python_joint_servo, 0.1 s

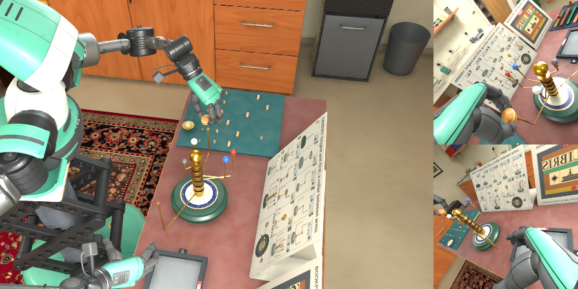R joints 107 133 -107 127 -45 59 -172, 296 -336 923, -8 88 -48, 96 -5 -27, 96, tips 15 -12 123, 21 106 124, 4 106 125, -13 107 122, -28 104 102. L joints 80 36 -54 112 67 -83 21, 506 31 985, 1 1 -100, -71 70 0, 24, tips 15 -26 124, 24 -66 125, 6 -65 125, -10 -43 56, -22 -42 51. Torso joints 190. Base. Camera 493 -870 1869, 3 67 -74, 100 -7 -2
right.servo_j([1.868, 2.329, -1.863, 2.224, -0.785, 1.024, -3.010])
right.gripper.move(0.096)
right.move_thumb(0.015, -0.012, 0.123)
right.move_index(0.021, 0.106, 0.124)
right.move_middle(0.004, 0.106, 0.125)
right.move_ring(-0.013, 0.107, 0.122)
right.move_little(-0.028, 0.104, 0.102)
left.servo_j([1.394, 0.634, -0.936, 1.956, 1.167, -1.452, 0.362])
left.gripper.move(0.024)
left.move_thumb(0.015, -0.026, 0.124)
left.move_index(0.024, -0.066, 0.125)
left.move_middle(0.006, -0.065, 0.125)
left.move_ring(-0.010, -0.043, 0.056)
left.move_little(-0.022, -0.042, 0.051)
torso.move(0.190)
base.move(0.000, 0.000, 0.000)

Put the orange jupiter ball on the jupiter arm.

left.servo_j([1.381, 0.633, -0.944, 1.953, 1.154, -1.437, 0.358])
left.gripper.move(0.009)
left.move_thumb(0.016, -0.038, 0.121)
left.move_index(0.023, -0.060, 0.123)
left.move_middle(0.006, -0.059, 0.123)
left.move_ring(-0.010, -0.043, 0.055)
left.move_little(-0.021, -0.041, 0.052)
